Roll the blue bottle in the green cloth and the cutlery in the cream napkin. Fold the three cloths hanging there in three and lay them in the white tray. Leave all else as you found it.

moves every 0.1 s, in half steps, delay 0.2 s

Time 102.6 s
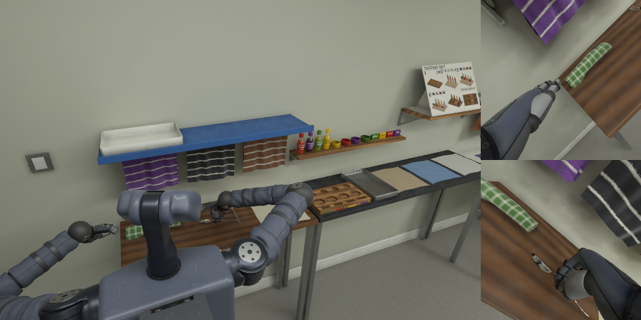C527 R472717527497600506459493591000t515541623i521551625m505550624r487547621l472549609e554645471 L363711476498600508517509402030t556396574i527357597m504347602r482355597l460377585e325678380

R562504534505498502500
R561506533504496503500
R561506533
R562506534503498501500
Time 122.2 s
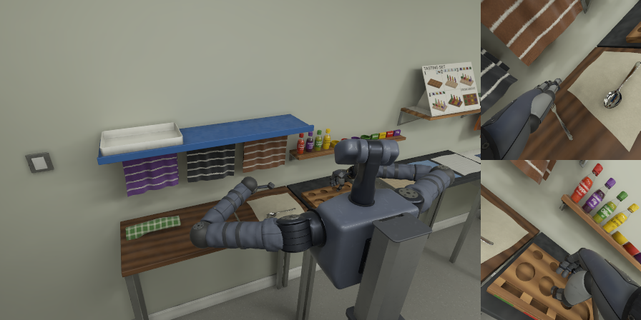C527 R625707584493598516461483591026t516527625i521567626m505567625r487568621l473570609e713656524 L509711551499600509511509401030t556396574i527357597m504347602r482355597l460377585e467678457

Lt521546529i496518517m500516514r502511511l502503504
Lt501574543i495527521m500532519r503518516l505507508
Lt459590541i496528518m500537517r504524517l509513513
Lt444572523i498518510m500523509r503526514l509515513
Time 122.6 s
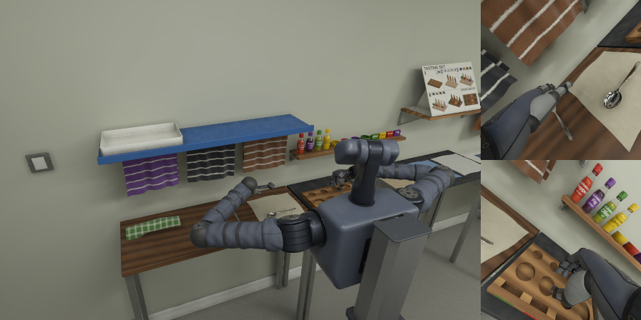C527 R625707584493598516461483591026t516527625i521567626m505567625r487568621l473570609e713656524 L509711551499600509511509401045t576424592i524369610m504358612r483362604l461378587e467678457

Lt453544506i499510505m500514504l506511508
Lt480520497m500507501r501511504l503506504
Lt492508498
L496500502500504500500t495501500i500503501m500505500r500504500l501503502
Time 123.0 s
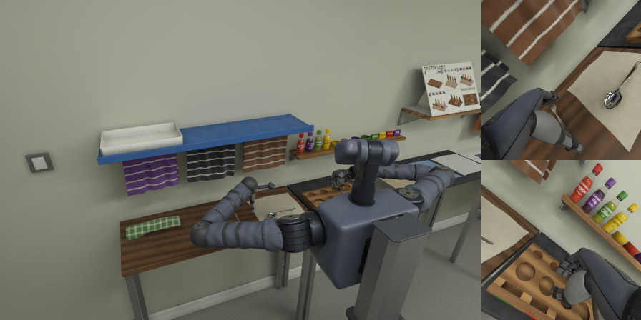C527 R625707584493598516461483591026t516527625i521567626m505567625r487568621l473570609e713656524 L509711551499600509511509401096t522507625i521393624m504390625r487390621l471394601e467678457

L491504504501512502500i500502501
L485506510502520504500t497495501i500506501m500505500r500505500l501503502
L479510512501528506500m500505500r500505500
L478512513501532506500t500494502i500505501m500502500r500508500l501505503
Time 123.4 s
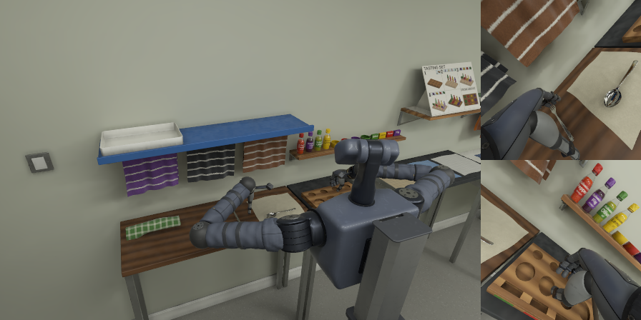C527 R625707584493598516461483591026t516527625i521567626m505567625r487568621l473570609e713656524 L508712552499600509505509401096t516510624i521396625m504396625r487395621l472398603e466678456

L477512516503534505500t500497500i500503500m500503500r500503500l501500500
L478512515503534505500t500496500i500505500m500505500r500506500l500505503
L478512515503534505500r500506500l500503501
L479512517503534505500t500491500i500504500m500511500l500509504
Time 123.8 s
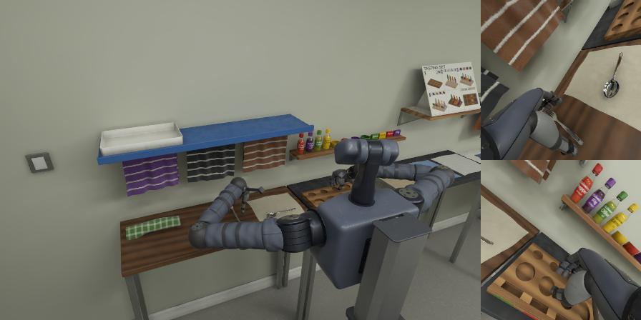C527 R625707584493598516461483591026t516527625i521567626m505567625r487568621l473570609e713656524 L503714555496599511480510403088t515504625i521403626m504400625r487402621l473400605e466677455

L479514517504534507500i500505500m500505500r500506500
L481514516502534508500t500490500i500511500m500511500r500506500l500509502
L481514516501534506500t500499500i500503500m500501500r500506500l500504501
L480514519501534506500t500493500i500504500m500503500r500505500l500504500
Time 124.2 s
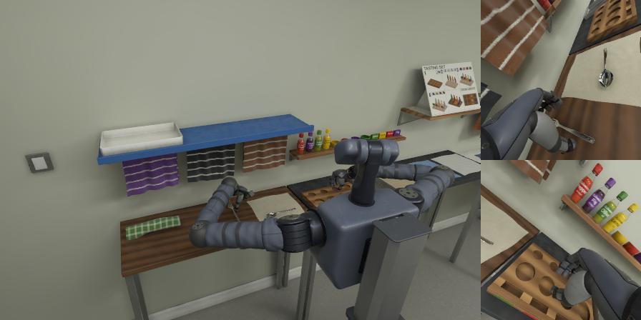C527 R625707584493598516461483591026t516527625i521567626m505567625r487568621l473570609e713656524 L499717559495599513455510411072t515495625i521409625m504409625r487409621l472409608e466677456

L480516519501534506500t500496500i500505500m500505500r500505500l500505500
L481516520499534507500t500491500i500511500m500512500r500505500
L483516520499534507500t500501500i500501500m500501500
L484516521499534507500t500494499i500503499m500501499r500505500l500503500
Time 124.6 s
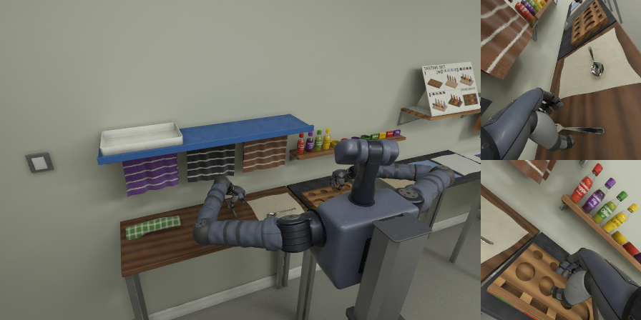C527 R625707584493598516461483591026t516527625i521567626m505567625r487568621l473570609e713656524 L495720563494599515436508424061t515490625i521415626m504414625r487415621l473415609e468678461

L486516520499534507500t500499500i500504500m500504500r500503500l500503500
L486520518498534505500t500490500i500512500m500512500r500510500l500511500
L488524512498534505500t500490500i500511500m500512500r500510500l500505500
L492522511500530504500t500497500i500501500m499500500r500506500l500505500e520496537
